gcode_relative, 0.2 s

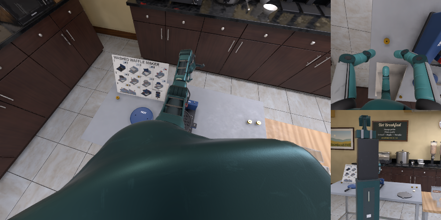R 598 -338 160, 0 1 -100, -60 80 1, 49, tips 0 -37 152, 27 15 152, -26 15 152. Base. Camera 89 -18 809, 41 -13 -90, -30 -95 0

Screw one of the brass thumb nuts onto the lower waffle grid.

G91 G1 X0.1 Y0.4 Z-1.5 A0.0 B0.0 C0.0 S41.2
M100 (thumb) 0.0 2.8 1.3
M100 (index) 3.0 2.1 1.8
M100 (middle) -3.5 2.5 2.3
